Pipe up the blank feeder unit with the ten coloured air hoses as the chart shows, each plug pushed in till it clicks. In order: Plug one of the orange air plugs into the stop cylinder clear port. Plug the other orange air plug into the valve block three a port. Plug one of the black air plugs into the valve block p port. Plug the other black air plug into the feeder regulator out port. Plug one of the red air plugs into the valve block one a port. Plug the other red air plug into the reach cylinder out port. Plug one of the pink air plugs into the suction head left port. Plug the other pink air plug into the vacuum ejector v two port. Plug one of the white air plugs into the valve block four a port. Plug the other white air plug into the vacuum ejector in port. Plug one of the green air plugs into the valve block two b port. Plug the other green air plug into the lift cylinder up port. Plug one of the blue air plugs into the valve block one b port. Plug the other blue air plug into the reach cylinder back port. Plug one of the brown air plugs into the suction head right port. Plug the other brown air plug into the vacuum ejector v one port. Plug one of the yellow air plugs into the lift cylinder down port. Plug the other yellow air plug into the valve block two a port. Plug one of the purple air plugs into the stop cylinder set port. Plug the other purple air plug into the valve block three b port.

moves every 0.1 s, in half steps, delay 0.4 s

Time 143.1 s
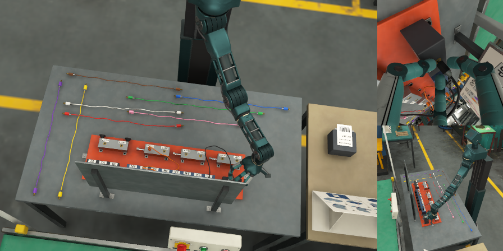C568 R572963371444573460442431455024t500484651i519511653m481511653e564899445

R494498499504496480500t500493502
R490500497506496473500t500494502
R489500496508494470500
R489500496508494470500
R490500494506494469500
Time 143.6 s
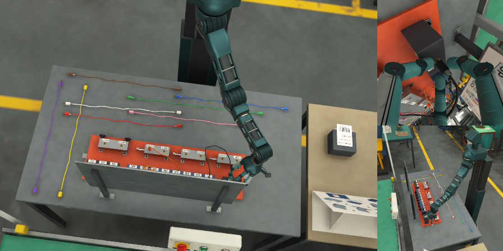C568 R572962371451577460438437453026t500479652i518510652m481511652e562902446

R490498494506494469500t500498501
R490498494505494471500
R491498495505494475500t500501500
R492500498504496480500t500504499
hold
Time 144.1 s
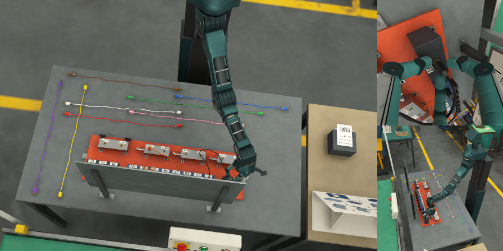C568 R570962370476590463426459447028t500475653i518510652m481511652e552905445

hold
R502500501500500500500m501500500
Rt500506500i496498500m504498500
hold
Rt500506500i496498500m504498500
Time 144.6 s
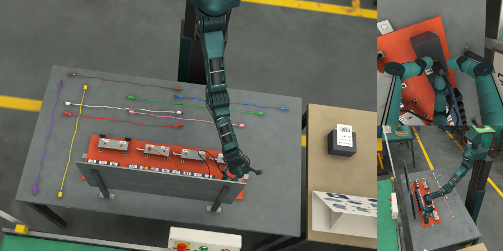C568 R569962370490593465423471443026t500478653i518510652m482511652e547905444

Rt500506500i496498500m504497500
Rt500506500i496498500m504497500
Rt500501499i496498500m502499500
Rt500503499i498499500m503498499
R498500499t500513494i486492492m515491492
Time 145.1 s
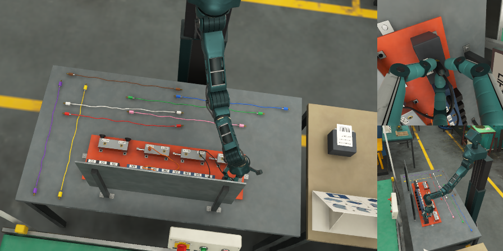C568 R569962370490593465423471443015t500486653i514508652m486508653e547905444

Rt500522488i476486483m526485482
Rt500527483i469482475m532482475
R499500497501500498500
R499502497504500497500
R497506496i471483476
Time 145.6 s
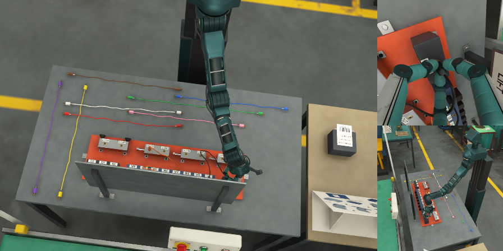C568 R569962370491593466423471443009t500488653i511507652m488507653e547905444

R498512495503500499500
R498516495
R498520495
R498522495
R498526495
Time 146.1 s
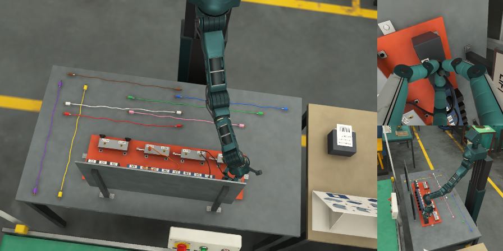C568 R569962370492594468422474443008t500489652i511506652m488507652e547904442

R497526496
hold
R496514495
R497508496
R497502496
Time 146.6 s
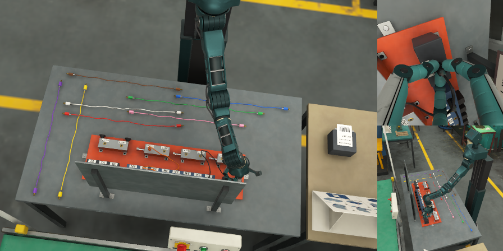C568 R569964370492594468422474443008t500489652i511506652m488507652e547903442

R497496498
R498494499
R498494499
hold
hold
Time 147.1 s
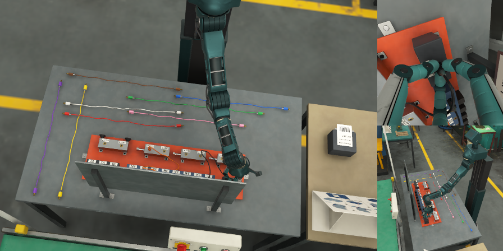C568 R569964370492595468422474443008t500489652i511506652m488507652e547903442

R498500499
R498506499i471483477
Rt500518489i479488484m523487484
R497506498t500502497i494497495m507496495
Rt500492500i506503500m495503500
Rt500490500i507504501m494504500
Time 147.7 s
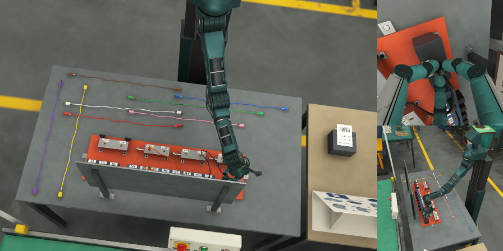C568 R569964370492595468422474443008t500489652i511506652m488507652e547904442

Rt500490501i508504502m493504501
Rt500491502i504503501
Rt500492503m496502501
Rt500492503
R503506502i499500500m499500500
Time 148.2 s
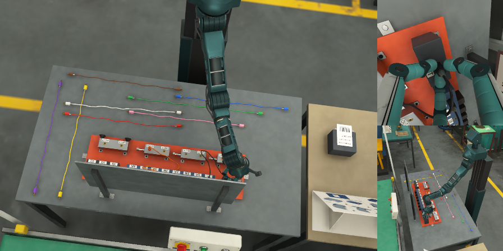C568 R569964369492594468422474443019t500484651i516509652m484509652e547904442

hold
Rt500492503m501499500
Rm502499500
R503504504t500489504i502501500m499500500
R504488509t500488504
R502468517t500488503
R494442524t500495501
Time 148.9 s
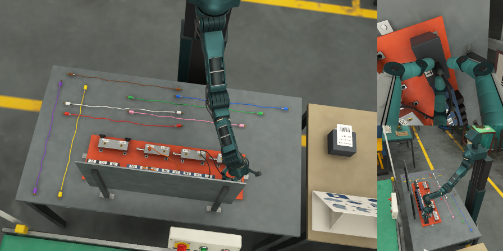C568 R568964369492594468422474443025t500481651i518510653m481511653e547903442

R480426528497500501500t500505499
R470436529488502498500t500508498
R465454526475504495500
R459460525468506496500
R451458526464506498500
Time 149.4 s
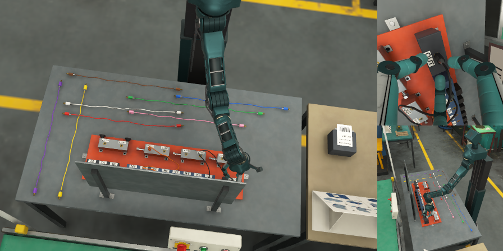C568 R567953374492594467422473443034t500470654i520512653m480512652e546908446

R441456529465508501500
R430454532465510506500
R420454533467514509500
R414456532471516511500
R410458530474516513500
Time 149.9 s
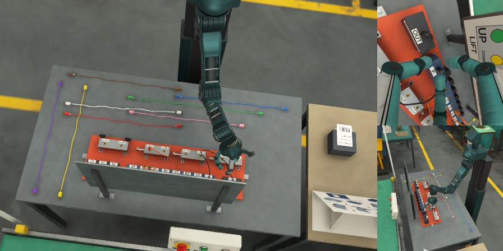C568 R555940380492581442419461456030t500476653i520512653m480512652e539921462

R411460528477516512500
R409460527480518512500
R409462527482518513500
R409462527484518512500
R409460527485518510500
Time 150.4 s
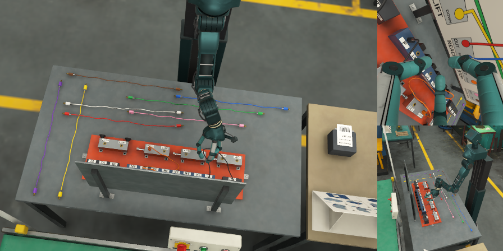C568 R532927388476562425419445480030t500476653i520512653m480512653e533927475

R407462528483518509500
R407462528484516507500
R407460528485514506500
R409460527485514506500
R412462527483512506500
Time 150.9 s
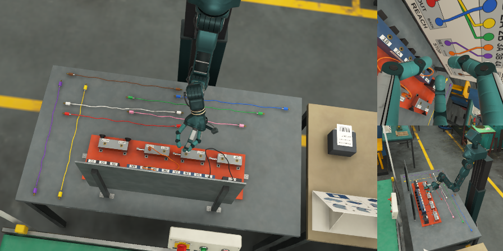C568 R506917396459547422423436502030t500476653i520512653m480512652e527929481

R417466525483510506500
R431472521488508505500
R448476515494504503500
R473488508
R489496503
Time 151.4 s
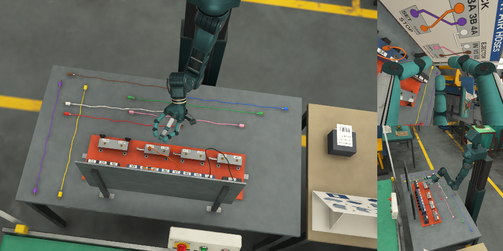C568 R482906403448533421428434519030t500476653i520512653m480512653e520929484

hold
hold
hold
R500508500e500510500
R500522500e500524500
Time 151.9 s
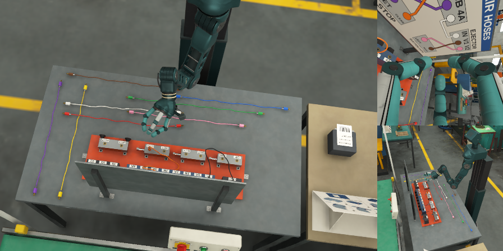C568 R475903405447530421429433522030t500476653i520512653m480512653e516928483

R501538498e502538501
R501548498e504544505
R500552500e505546507
R502548501e503544506
R502544501e501542503
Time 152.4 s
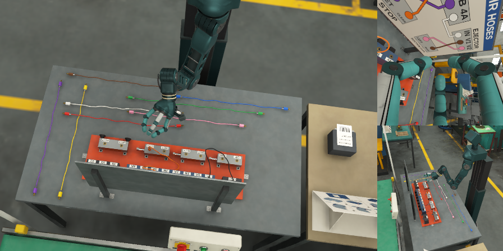C568 R475907405447530421429433522030t500476653i520512653m480512653e516933484

R500540500e498540499
R500540500e498542499
R500542500e500542500
R500540500e498542499
R500536500e497540496
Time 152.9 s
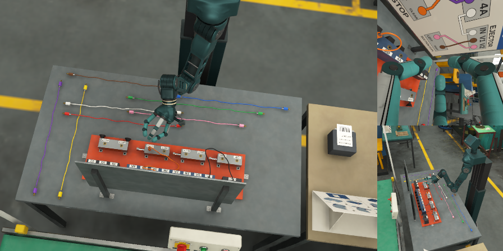C568 R475920405447530421429433522030t500476653i520512653m480512653e517944485

R500528500e491536491
R500516500e493522492
hold
R500498500
hold
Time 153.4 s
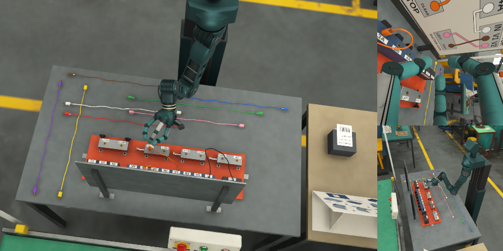C568 R475930405447530421429433522030t500476653i520512653m480512653e517955484

hold
R483506511499504497500
R461512524499510497500
R442518539498516495500
R427522549499522493500
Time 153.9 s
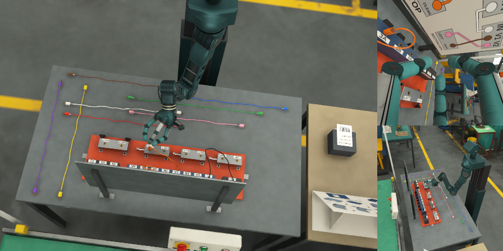C568 R475930405447530421429433522030t500476653i520512653m480512653e516956483

R419526556499528490500
R413526557498532487500
R413526557498534487500
R413526557500536488500
R416526556500536488500
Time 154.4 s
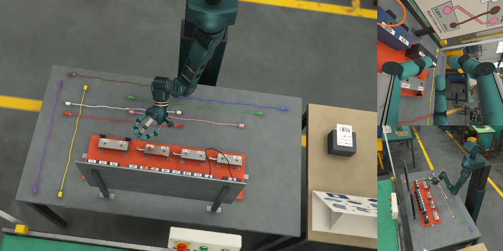C568 R459935416436533430430438535030t500476653i520512653m480512653e514957489

R417524555498538487500
R418524553498538487500
R419524551498538487500
R419522551498536487500
R418524553498536487500
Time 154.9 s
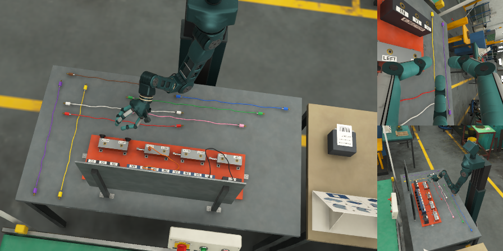C568 R435942432422540453438447557030t500476653i520512653m480512653e510956492

R417524555498538487500
R414526555498538487500
R414532553500536488500
R416542552500534488500
R427558542500532488500
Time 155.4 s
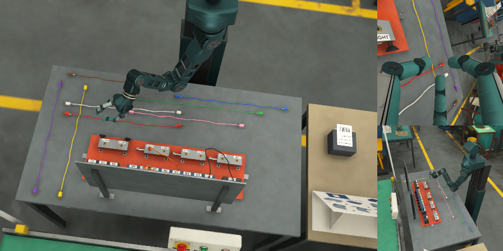C568 R413949447416550480455455577030t500476653i520512653m480512653e501953492

R437574527499528490500
R450582516498524492500
R461580508499518493500
R471562502499510497500
R479544500
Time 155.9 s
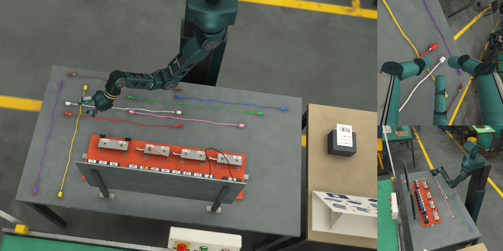C568 R393961459419558503474459588030t500476653i520512653m480512653e493949492

R488522500500500500500
hold
hold
hold
hold
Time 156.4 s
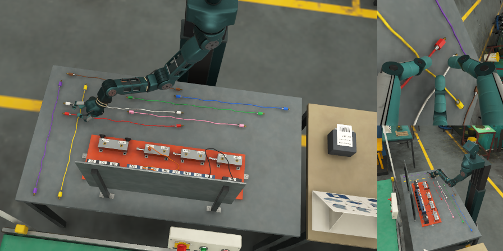C568 R384978461422562512483461590030t500476653i520512653m480512653e488946490

hold
R481500496500496500500
R460500494500494500500
R446502490500494500500
R446510490500494500500
R457514495
R473518499
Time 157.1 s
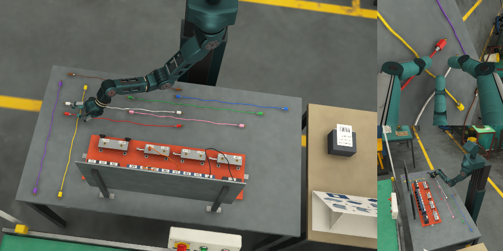C568 R382978460422562511481460590030t500476653i520512653m480512653e484943490

R487516499
R491512500
R496508500
hold
hold
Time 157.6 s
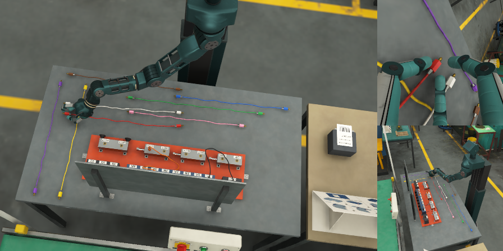C568 R370981459422562509479460589030t500476653i520512653m480512653e475935488

Rt500502500i497498500m502499500
Rt500504500i495497500m504498500
Rm504498500
Rt500504501i495497500m504498500
Rt500504501i495497500m504498500
Rt500504500i495497500m504498500
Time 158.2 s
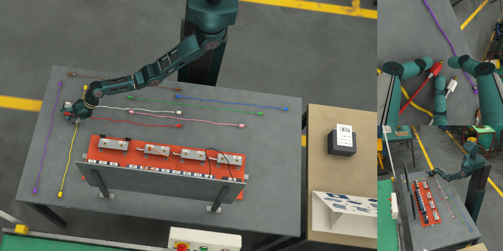C568 R370982459421561508479461589027t500479652i519511653m481511652e474934488

Rt500499500i495497500m500500499
Rt500506497i494496496m507496496
Rt500515492i483490488m519489488
Rt500524486i475486479m529484480
Rt500524485i478488481m530483478
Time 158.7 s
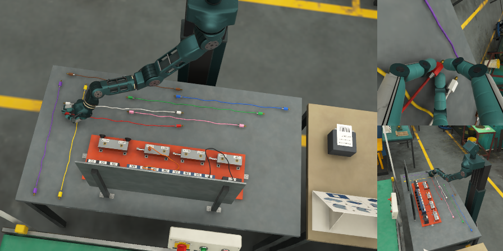C568 R370982459422562508479460589015t500484653i512507653m485509653e474934488

Rt500521487i484491486
Rt500520488i484491487m526485480
hold
hold
R506486497
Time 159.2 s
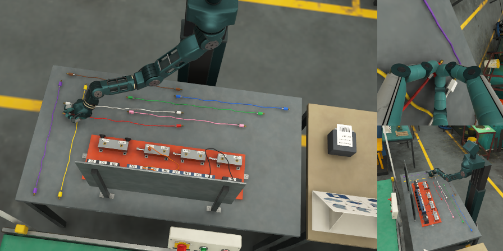C568 R370982459421561508479460589000t500489650i500500645m489507651e474934488

R513468493
R524446486t500518490i487492489m524486482
R540436481t500513493i492495494m519489487
R557428477t500514493i491495493m520488486
R566430472t500517490i488493490m523487483
R572434469t500519489i485492488m525485481
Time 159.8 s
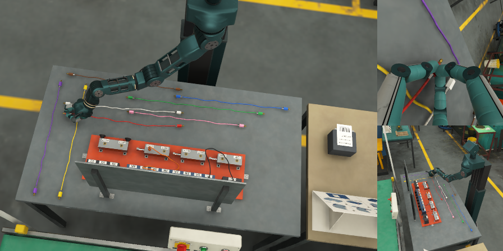C568 R371978458422562508478460589000t500489650i500500645m489507651e477937488

R576436467t500520488i484491487m527484479
R578438466
R581440465
R581442465
R578442466
